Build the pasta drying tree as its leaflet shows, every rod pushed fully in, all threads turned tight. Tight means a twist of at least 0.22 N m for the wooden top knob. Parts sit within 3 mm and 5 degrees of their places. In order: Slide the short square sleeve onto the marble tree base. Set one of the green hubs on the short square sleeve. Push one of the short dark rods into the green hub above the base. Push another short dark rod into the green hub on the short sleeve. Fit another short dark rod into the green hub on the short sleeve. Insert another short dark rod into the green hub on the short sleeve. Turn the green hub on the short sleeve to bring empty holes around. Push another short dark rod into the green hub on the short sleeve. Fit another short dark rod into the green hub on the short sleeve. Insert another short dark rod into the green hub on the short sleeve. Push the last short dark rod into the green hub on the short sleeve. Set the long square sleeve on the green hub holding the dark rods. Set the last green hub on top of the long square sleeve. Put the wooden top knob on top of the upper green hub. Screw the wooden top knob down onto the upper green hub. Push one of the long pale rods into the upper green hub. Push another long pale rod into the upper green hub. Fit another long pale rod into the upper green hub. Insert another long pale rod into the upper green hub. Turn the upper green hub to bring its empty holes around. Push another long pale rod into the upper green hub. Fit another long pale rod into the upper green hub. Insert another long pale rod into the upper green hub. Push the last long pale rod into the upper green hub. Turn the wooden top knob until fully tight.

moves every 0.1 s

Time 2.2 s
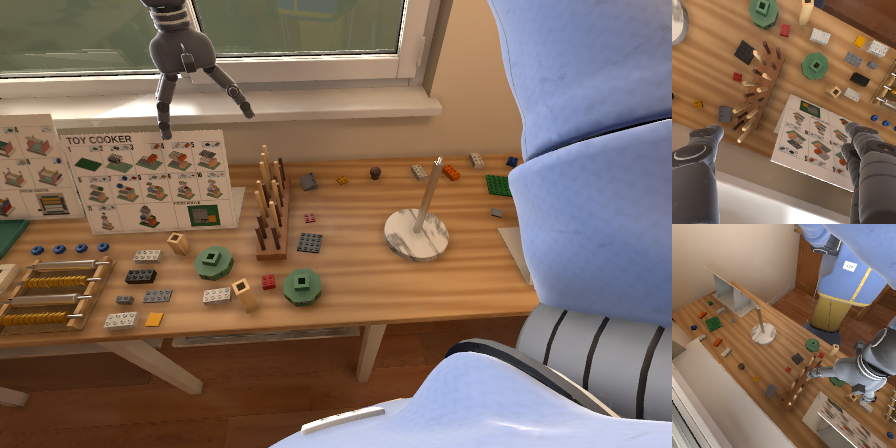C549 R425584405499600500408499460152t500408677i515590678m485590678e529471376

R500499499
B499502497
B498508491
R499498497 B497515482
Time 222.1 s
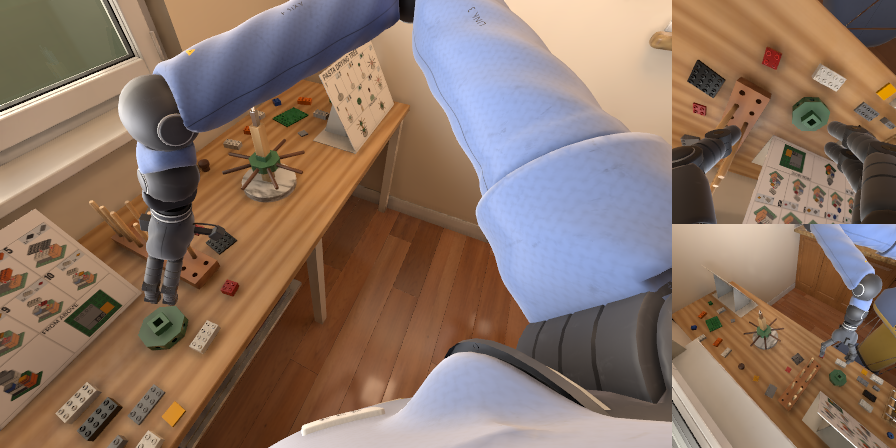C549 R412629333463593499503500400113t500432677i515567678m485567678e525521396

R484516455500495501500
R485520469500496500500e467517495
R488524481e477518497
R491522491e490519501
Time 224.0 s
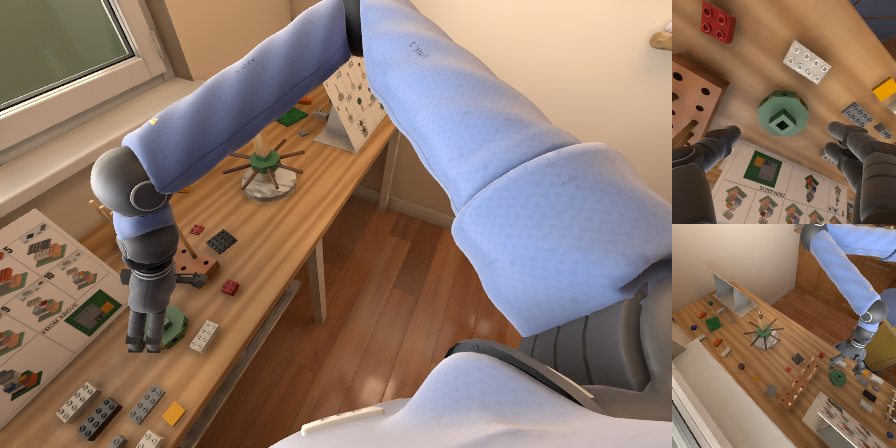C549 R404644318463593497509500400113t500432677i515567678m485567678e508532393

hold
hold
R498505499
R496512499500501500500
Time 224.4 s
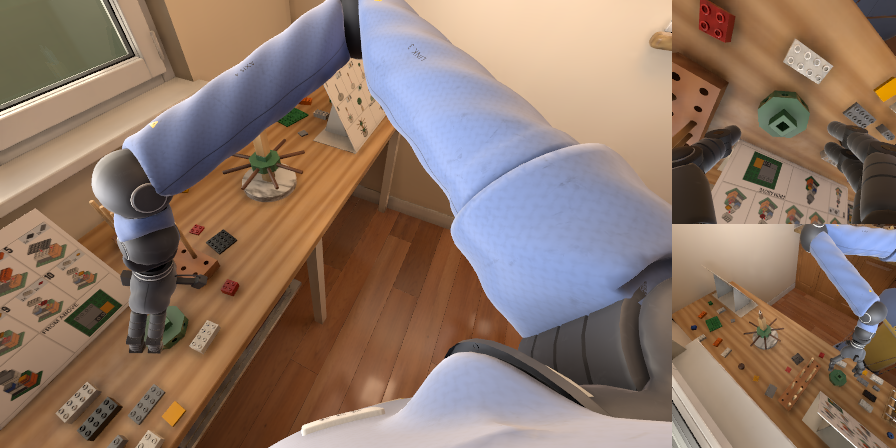C549 R404646318463593497509500400113t500432677i515567678m485567678e507533394

R493519499
R492523499500501500500
R492523499
R493522498e493518499
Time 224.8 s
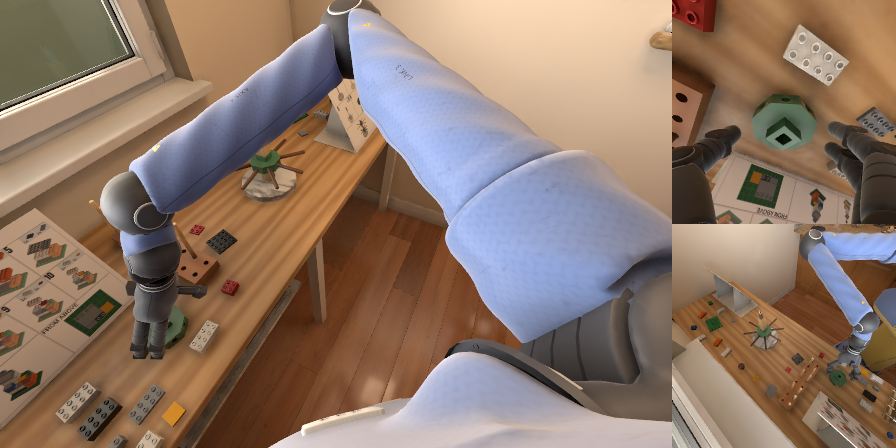C549 R401655318463593497508500400113t500432677i515567678m485567678e504541393

R494517498e495513499
R495511498
R498507499
R499503499
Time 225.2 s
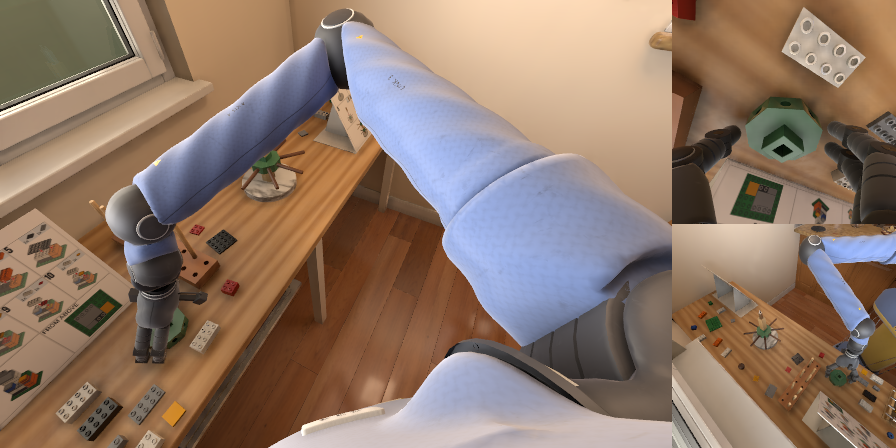C549 R399661318463593497508500400113t500432677i515567678m485567678e502545393

R499501499
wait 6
Rt500505500i500495500m500496500
hold
Ri500495500
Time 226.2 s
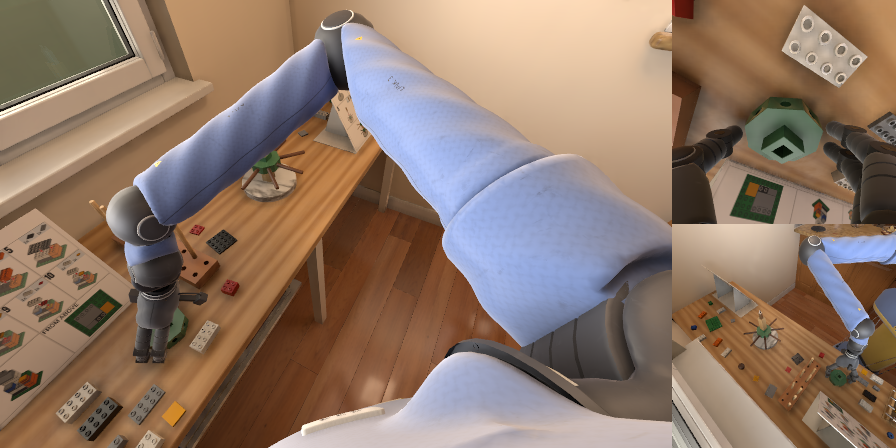C549 R399662318463593497508500400107t500435677i515564678m485565678e502546393

Rt500502500i500495500m500496500
Rt500502500i500495500m500496500
Ri500495500m500496500
Rt500503500i500495500m500496500
Rt500503500i500495500m500496500
Rt500504500i500495500m500496500
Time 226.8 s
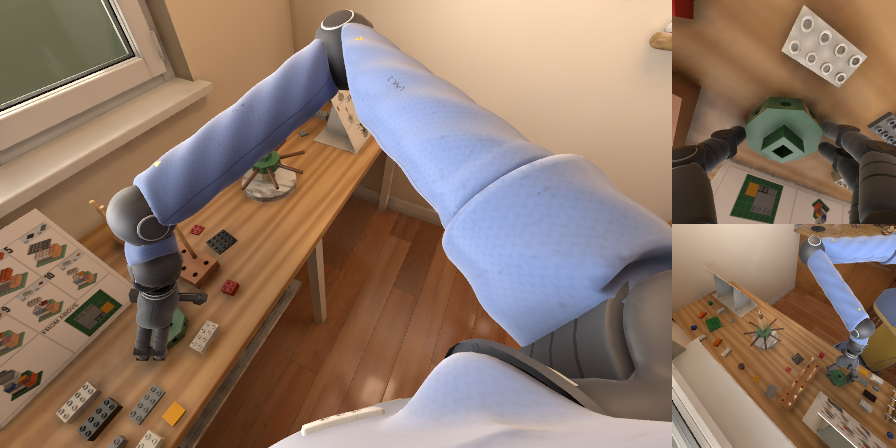C549 R399662318463593497508500400095t500440677i515555678m485558678e502546393

Ri500495500m500496500
Rt500503500i500495500m500496500
Rt500499500i500499500m500495500
Rm500495500
Rm500500499
Rt500510500i500493500m500495500
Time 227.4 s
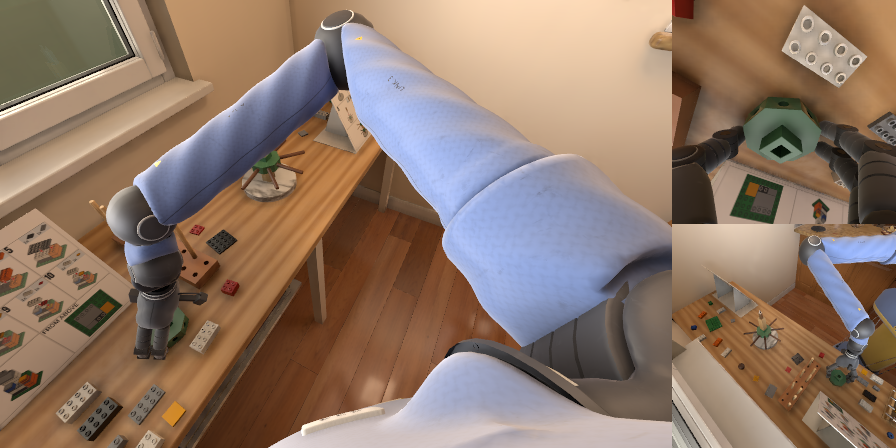C549 R399662318463593497508500400091t500440677i515553678m485553678e502546393

Rt500520499i500486499m500489499
Rt500526497i500481498m500482498
Ri500481498
Rt500525497i500479498m500480498
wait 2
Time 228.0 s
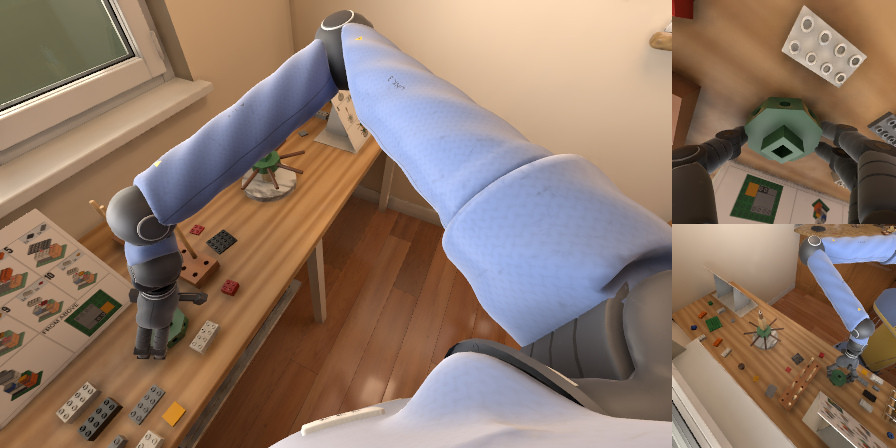C549 R399662318463593497508500400086t500444676i515552678m485553678e502546393

R500491499
R500481499
R500470499
R500461500e504469499
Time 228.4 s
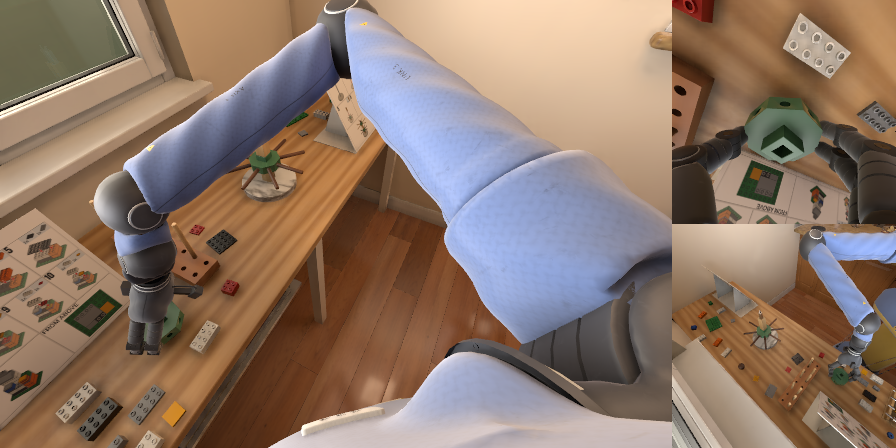C549 R399652318462593497508500400086t500444676i515552678m485553678e503541393

R501452505
R503447511
R507448521500498499500
R509452531e539467505
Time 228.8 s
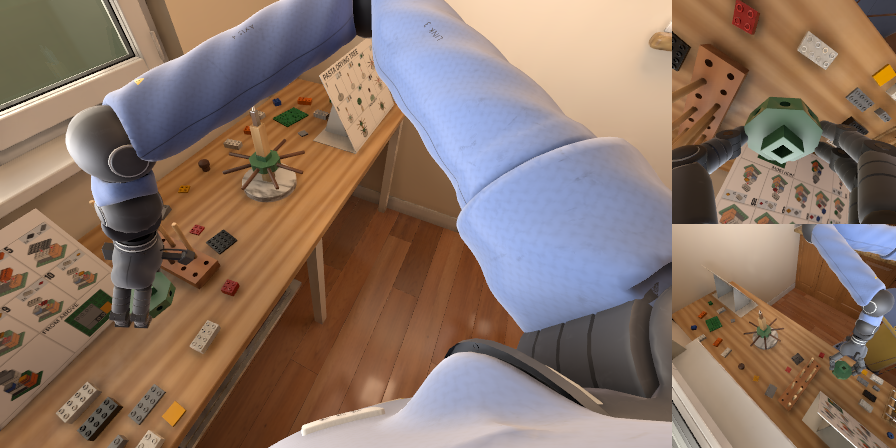C549 R401630325463593497509500400086t500444676i515552678m485553678e511524393

R511459539500497500500e545473505
R513465544500497500500
R515469547500497499500
R515471548500496499500
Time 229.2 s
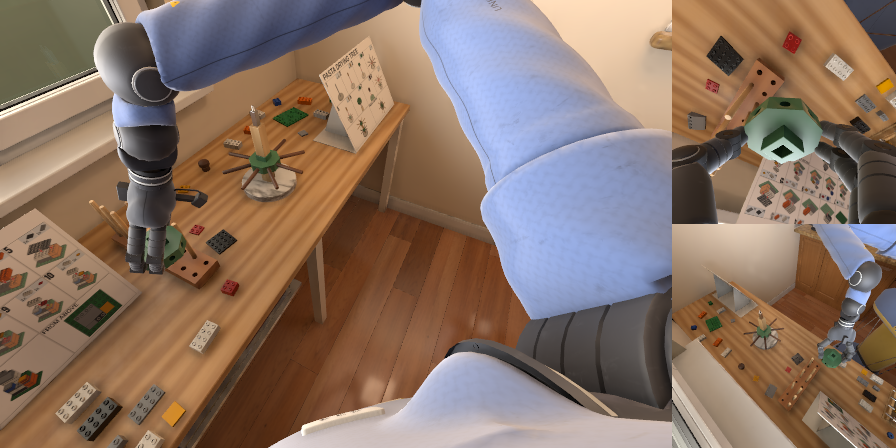C549 R408615345463593495514500401086t500444676i515552678m485552678e531514395

R515473549500496499500
R515473549500497500500e539489499
R515473549501497500500
R516473550501497499500
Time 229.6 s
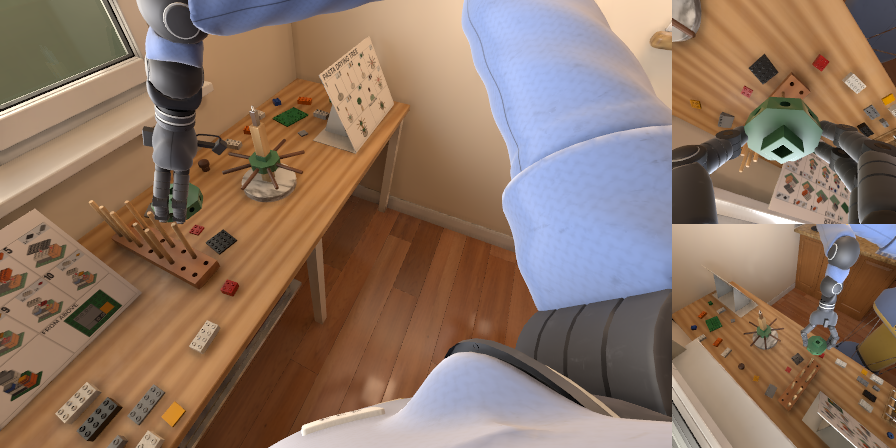C549 R415604367464593493520500402086t500444676i515552678m485552678e548509395

R516474550500497499500
R515475550500497500500
R516475551501497500500e521489495
R516476550501497500500
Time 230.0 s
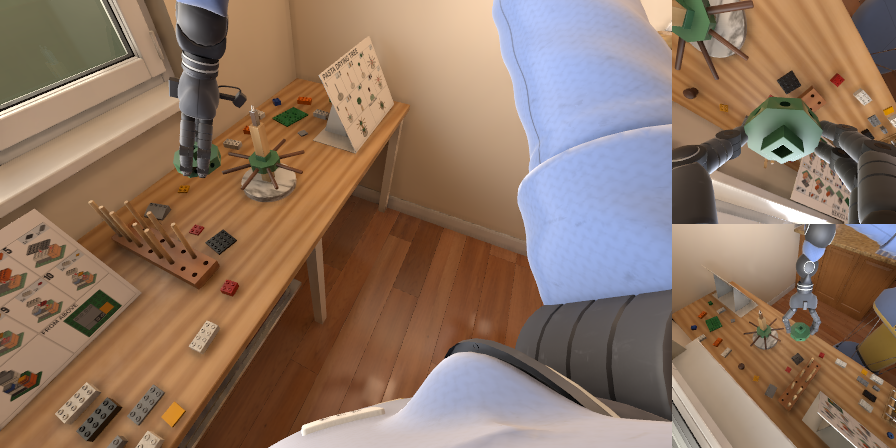C549 R422593390464593490525499403086t500444676i515552678m485552678e559505393

R515476550501497500500
R516477551501497499500
R516477551501496499500
R515477550501496500500e501488496
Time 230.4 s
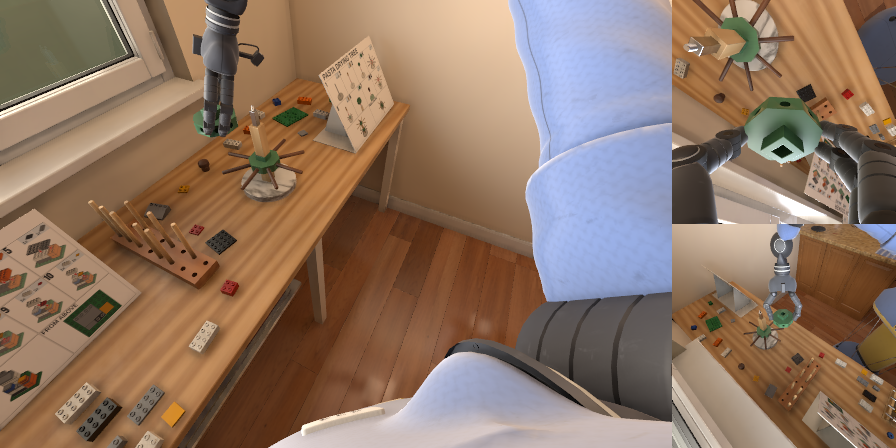C549 R429584413465593488531500405086t500444676i515552678m485552678e563501391

R516479550501497500500e497487496
R516479550501497500500
R515481549501497499500
R514483545501497499500
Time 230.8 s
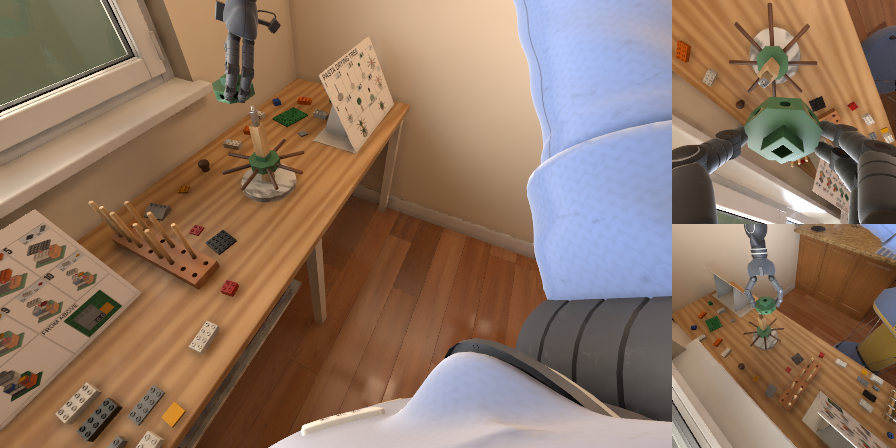C549 R436576435466593486536499407086t500444676i515552678m485552678e561496389

R511490537501498500500
R509498529501499500500
R505507516
R501512505
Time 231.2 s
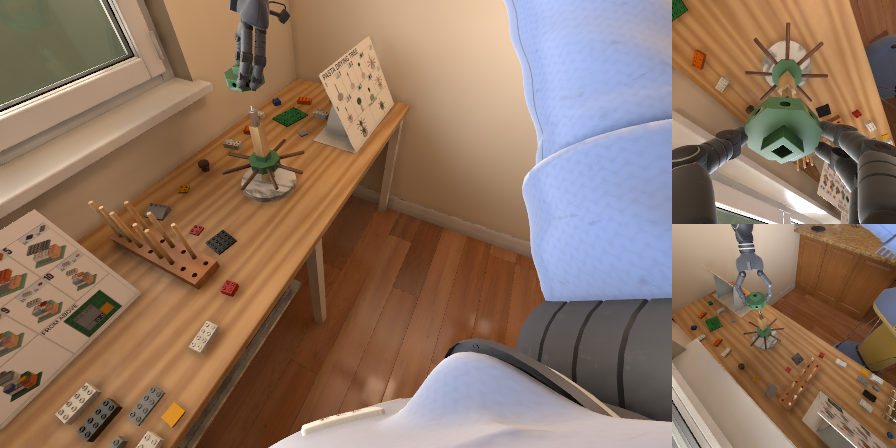C549 R440576446466593486538499407086t500444676i515552678m485552678e557495389

R500510499
R499505498
R499501498
hold
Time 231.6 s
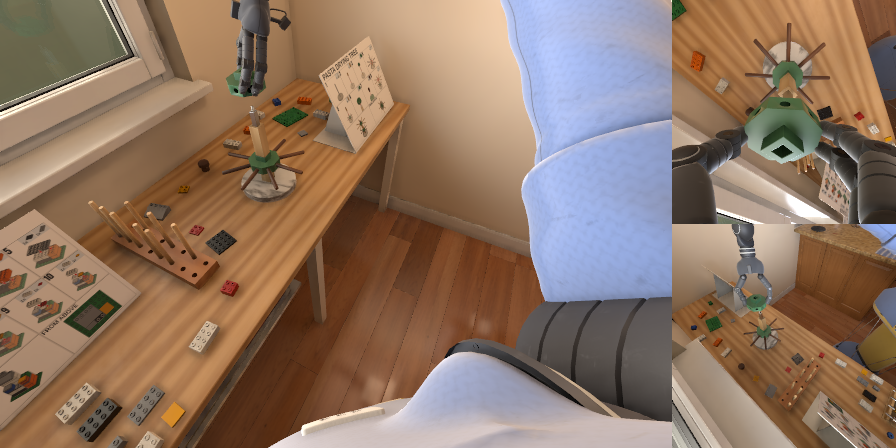C549 R440580447466593486537500407086t500444676i515552678m485552678e557497390

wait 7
R499498497
hold
R500498498
hold
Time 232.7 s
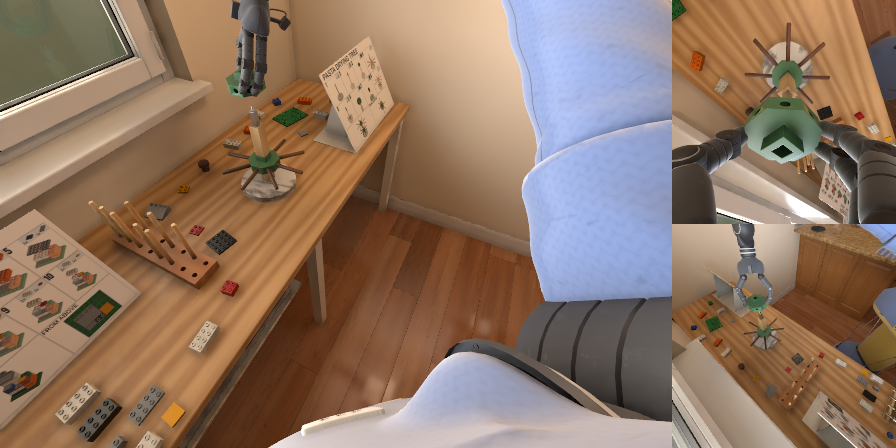C549 R440580446466593486537500407086t500444676i515552678m485552678e557497390

hold
R500504498500499500500
R500511497
R501514497
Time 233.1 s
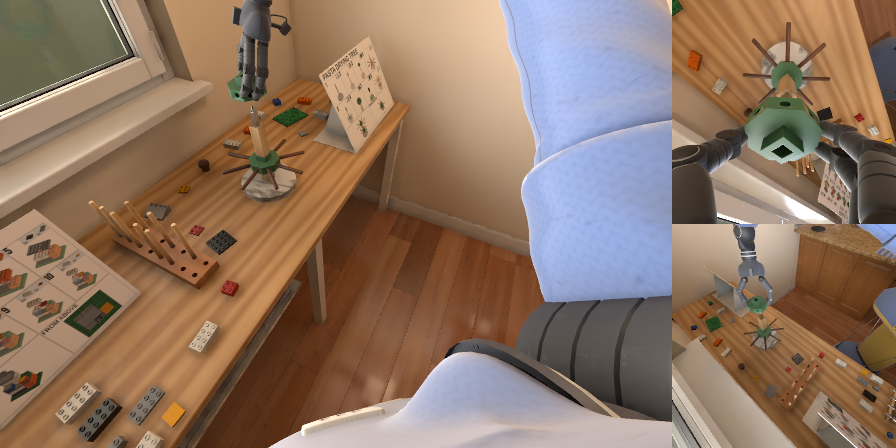C549 R440584446466593486538500408086t500444676i515552678m485552678e558499391

R501514497e498507503
R501513496
R500511496500499500500
R501508497
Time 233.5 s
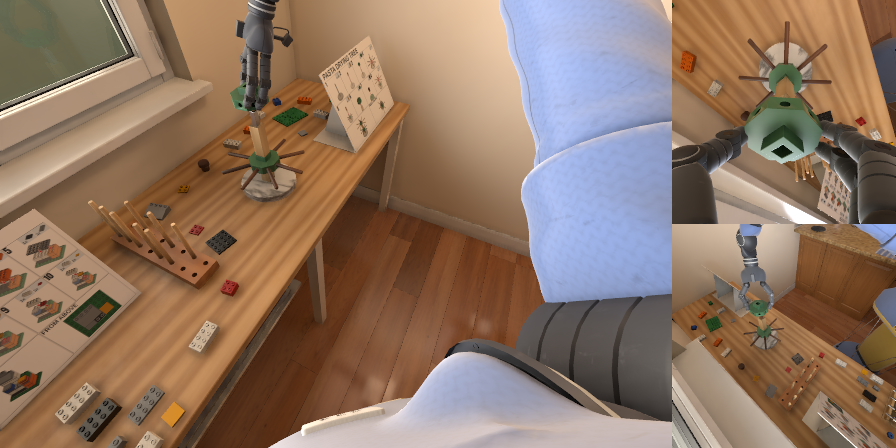C549 R441589445466593486539500408086t500444676i515552678m485552678e559501391

R500504498
R500501498
hold
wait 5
R499499499
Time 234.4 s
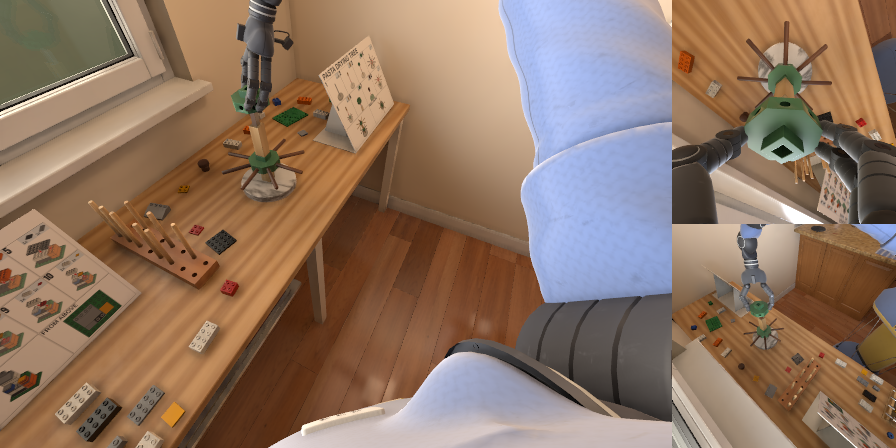C549 R441590445466593485539500408086t500444676i515552678m485552678e559502392

R499502499
R500504498
R500504498
R499503499500501500500
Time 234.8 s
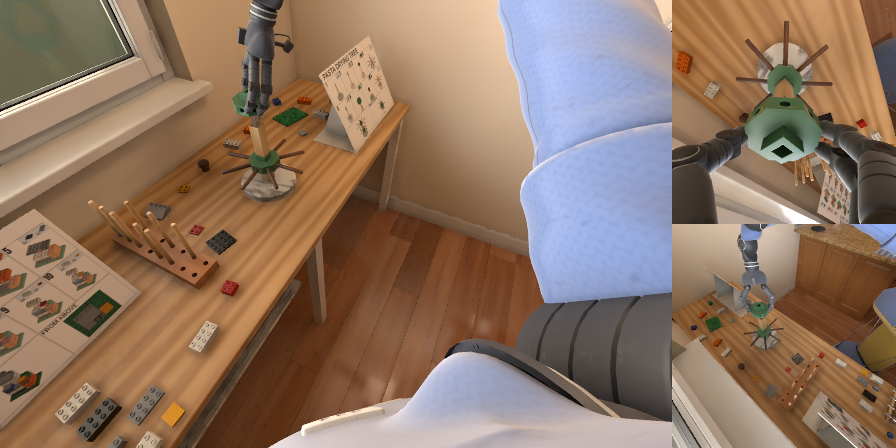C549 R441592445467593485539499408086t500444676i515552678m485552678e559503392

R499503499
R499503498
R500503498
R500504498
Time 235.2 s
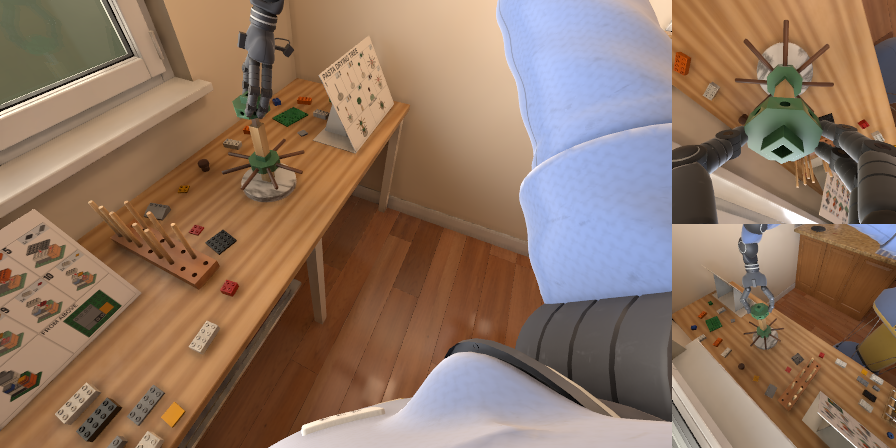C549 R441594445466593486538499408086t500444676i515552678m485552678e559504393

R499504499
R499504499
R499504498
R500504498
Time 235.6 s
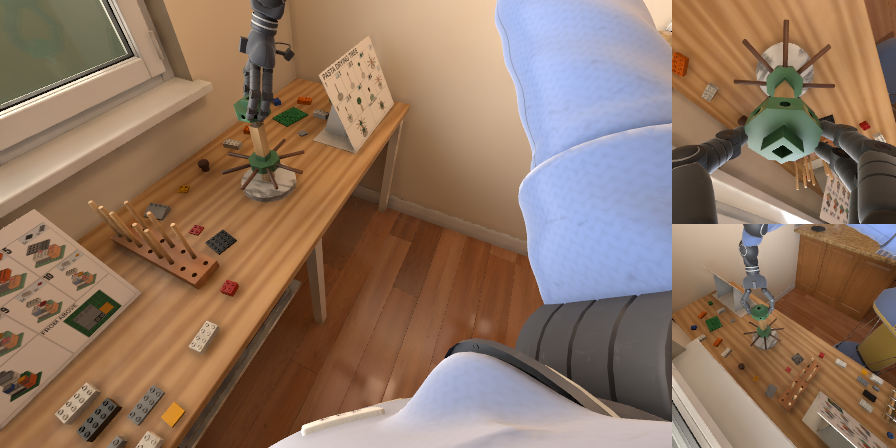C549 R441597445466593485538499408086t500444676i515552678m485552678e559506393

R500504498
R499504498
R499503499
R499503498
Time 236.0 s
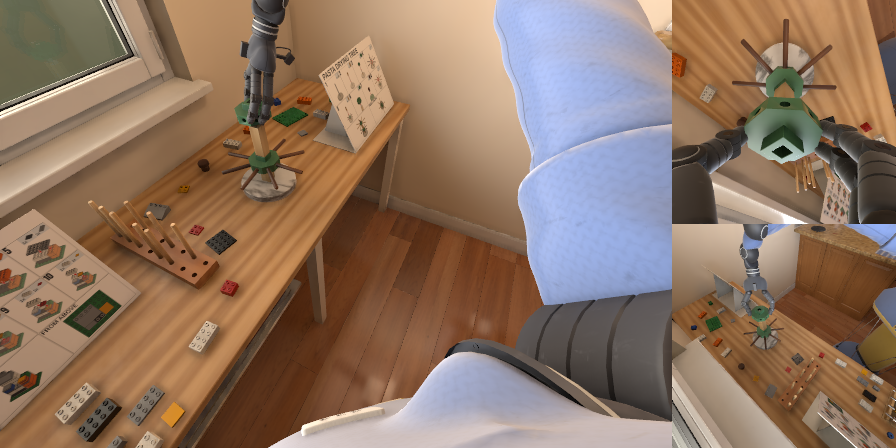C549 R441600445466593485538499408086t500444676i515552678m485552678e559507393

R499504498
R499504498
R499504498
R499504498
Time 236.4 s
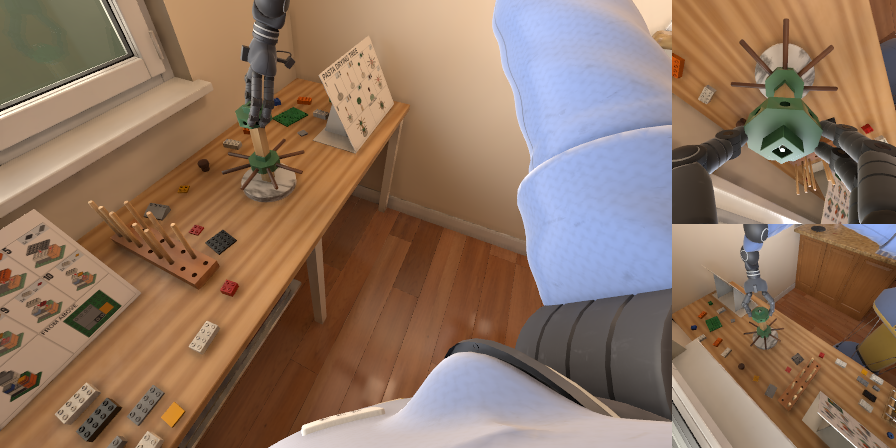C549 R441602445467593486538499408086t500444676i515552678m485552678e560508394

R499504498
R499504498
R499505498
R499505498
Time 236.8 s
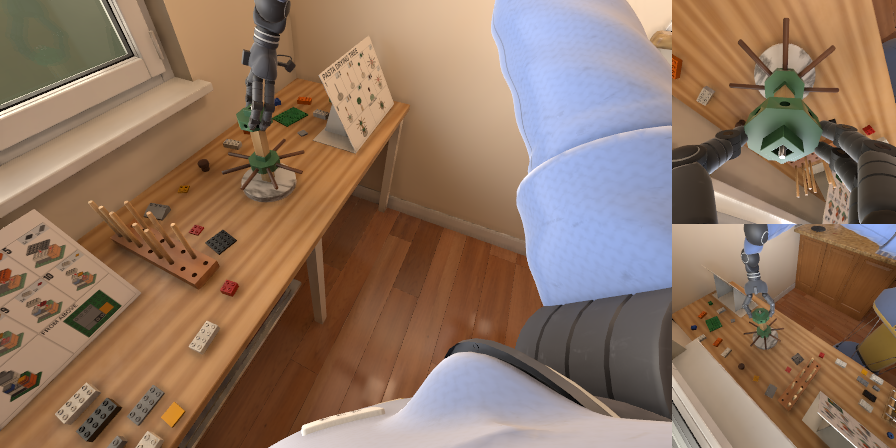C549 R441604445467593486538499408086t500444676i515552678m485552678e560510394

R499504498
R499503498
hold
R499498498
hold
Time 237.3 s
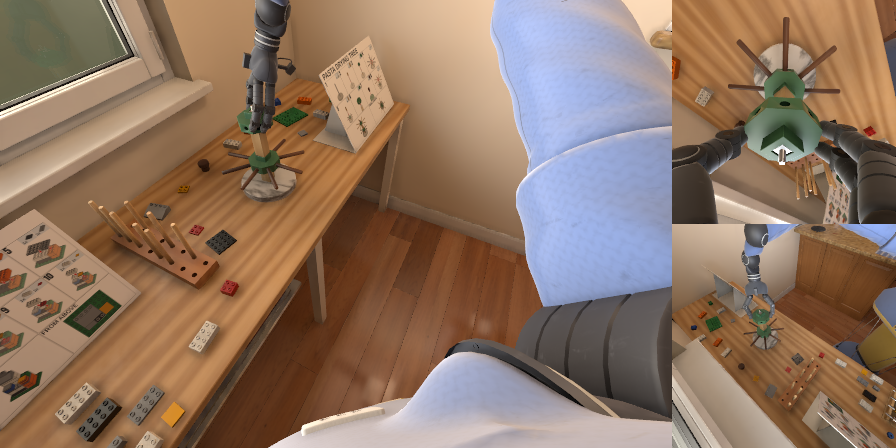C549 R441606445466593486538499408086t500444676i515552678m485552678e560511394

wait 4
Rt500515499i500487499m500488499
Rt500503500i500498500m500498500
Rt500499500i500501500m500501500
Rt500498500i500503500m500503500
Rt500497500i500503500m500504500
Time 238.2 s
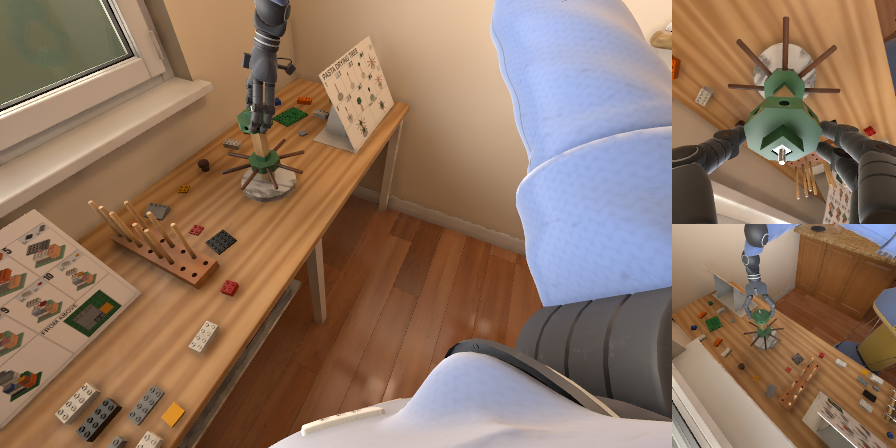C549 R441605445466593486538499408091t500441676i515554678m485555678e560511394

Rt500495500i500507500m500507500
Rt500491500i500509500m500509500
Rt500495500
hold
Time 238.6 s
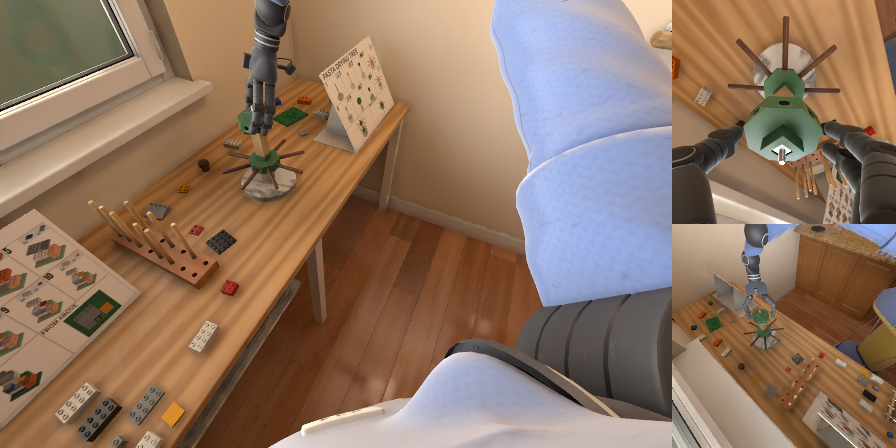C549 R441606445466593486538499408107t500434676i515563678m485564678e560511394

hold
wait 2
R500497499
R503492500
R506486501
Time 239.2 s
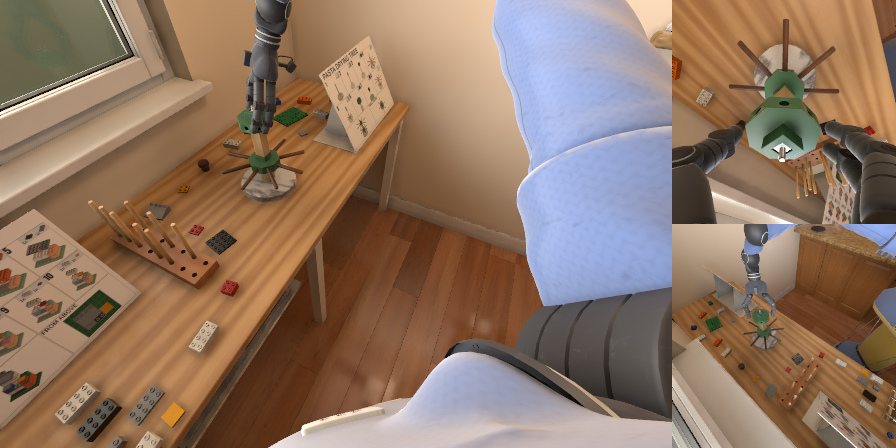C549 R442604445466593486538499407107t500434676i515563678m485564678e560510394

R508480502
R509476503
R510475503
R509479503
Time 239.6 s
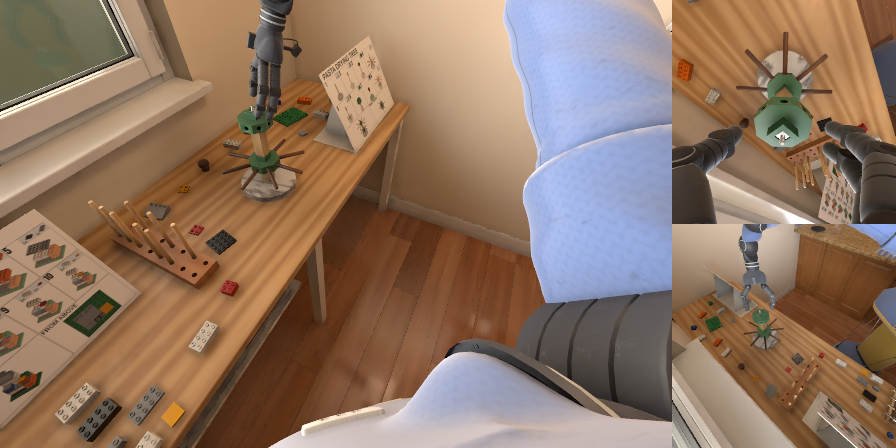C549 R445595447466593486538500407107t500434676i515563678m485564678e563505393

R504488501
R500496499
R499499498
hold
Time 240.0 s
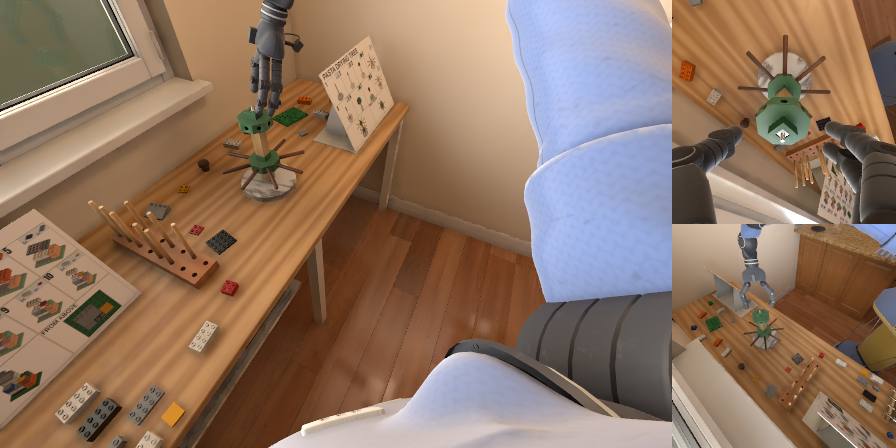C549 R447593447466593485538499408107t500434676i515563678m485564678e563504392

R501496499t500512500i500493500m500493500
R503491500t500517500i500488500m500488500
R504486500t500514500i500488500m500488500
R504482500t500505500i500488500m500488500
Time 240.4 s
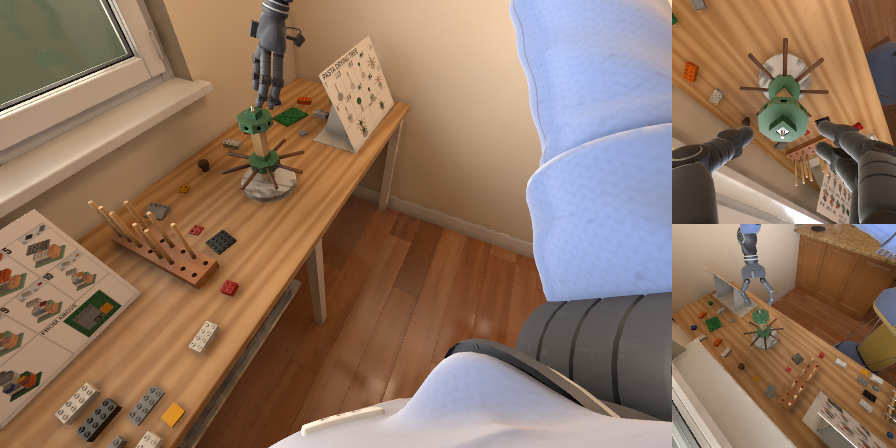C549 R448589448466593486538500408081t500449677i515552678m485553678e564502391

R504480500t500501500i500488500m500488500
R502482500t500501500i500488500m500488500
R500487499t500510500i500489500m500489500
R500494499t500512500i500495500m500495500
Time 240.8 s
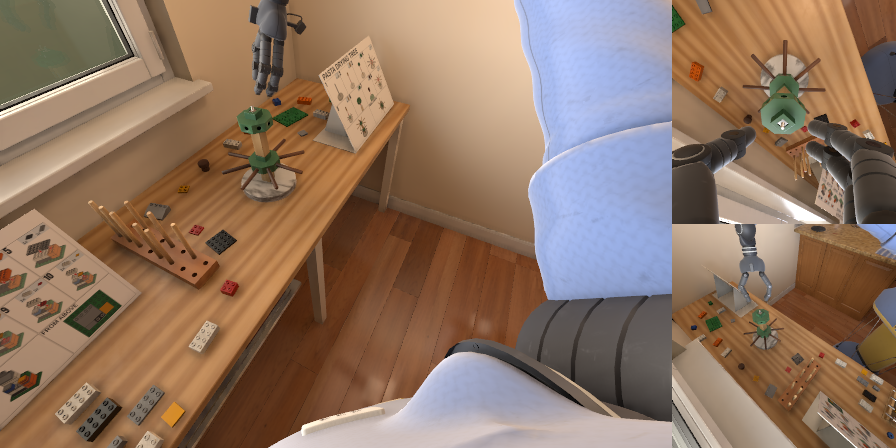C549 R449583448466593486538499408063t500454677i515539678m485539678e564499390

R500498499t500502500i500499500m500499500
Rt500506499i500493499m500493499
Rt500501500i500499500m500499500
Rt500509499i500495499m500495499 B501499500
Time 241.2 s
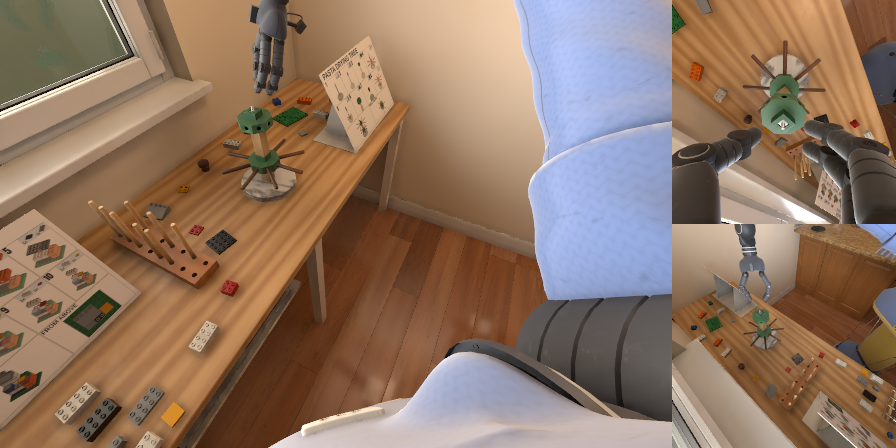C549 R449583449466593486538499408053t500460676i515535678m485536678e564499390

Rt500502500i500501500m500501500 B507492500
B516481500
B525470500
B531462500
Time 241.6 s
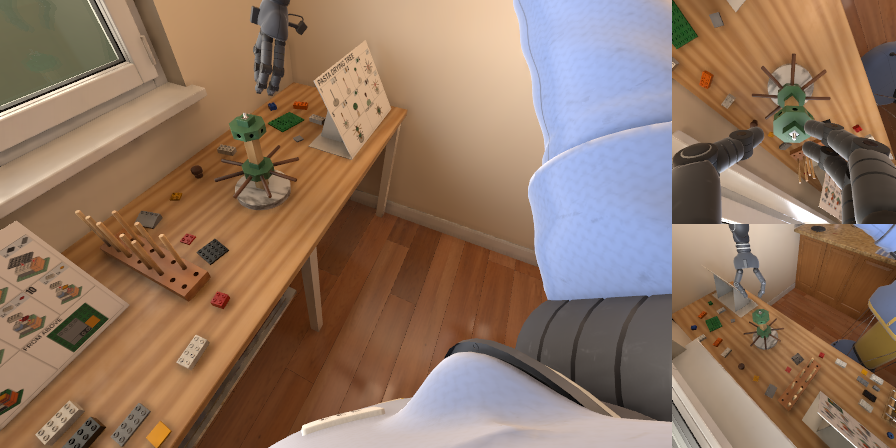C549 R450583450467593486538499408051t500462676i515536678m485536678e563499389

B534458500
B534459499
B532463499
B526469500
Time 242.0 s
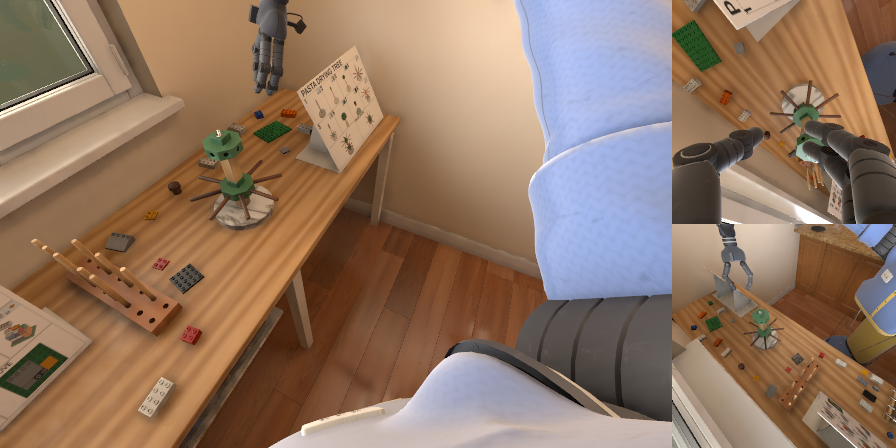C549 R449583448466593485538499408051t500462676i515536678m485536678e562499387

B517479500
hold
hold
hold
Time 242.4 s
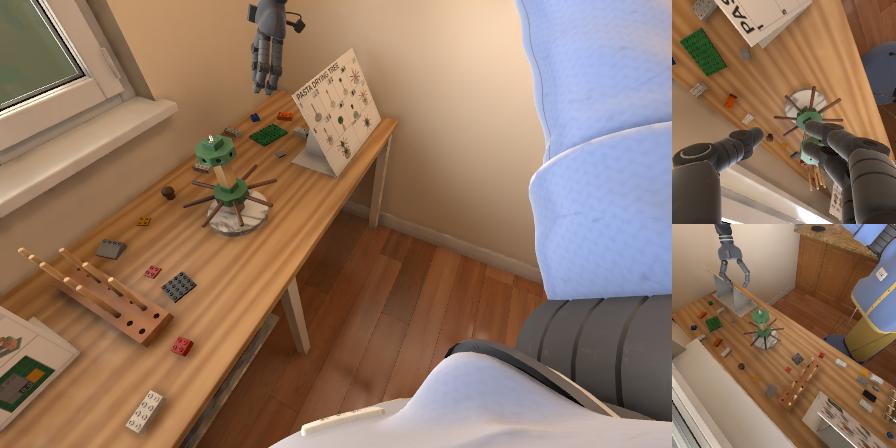C549 R449582448466593486538500408051t500462676i515536678m485536678e564499390

hold
hold
hold
hold
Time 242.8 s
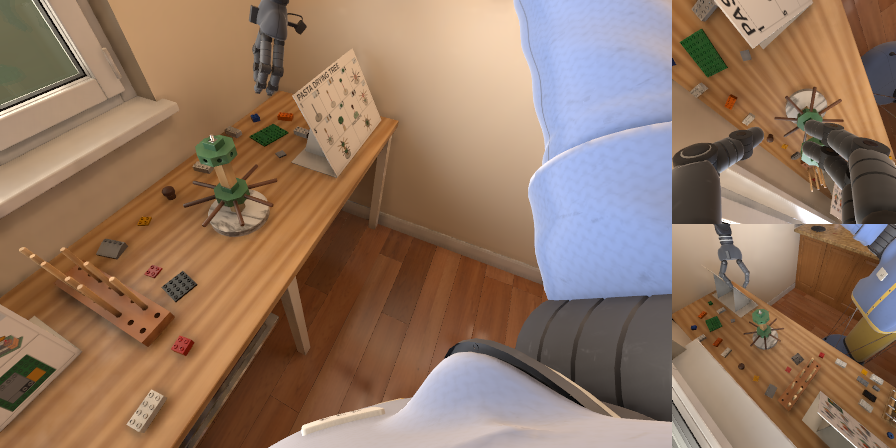C549 R449583449466593485538499408051t500462676i515536678m485536678e564499390

hold
R498491497
R494486497500501499500
R480491494500503497500e475489498
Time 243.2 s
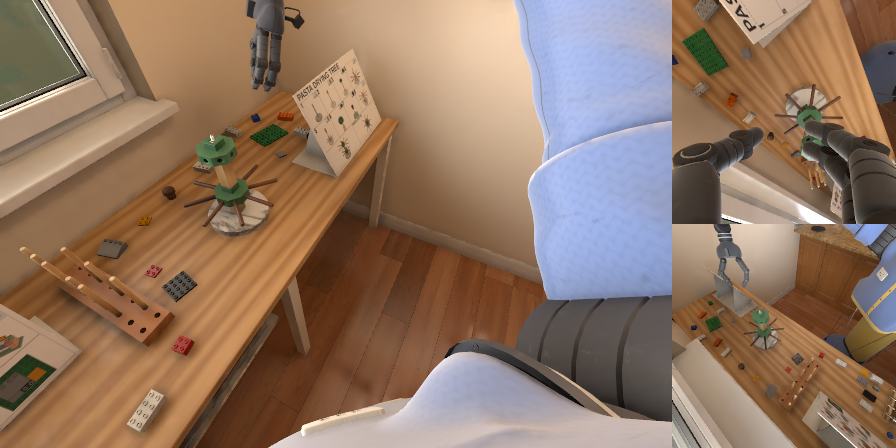C549 R447579448467593486537499407051t500462676i515536678m485536678e562497390

R464501490500506495500e458487498
R450508487500508493500e446493499
R444511485501509492500
R443516484501509492500
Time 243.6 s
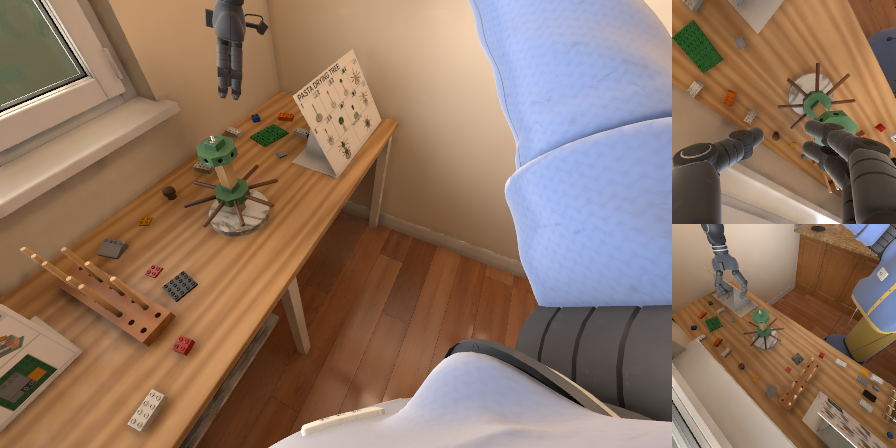C549 R426584443476596489525495403051t500462676i515536678m485536678e541494389

R444519484502509493500
R446524485502509493500
R447526485502509494500e432510488
R449530485502508494500e433510484
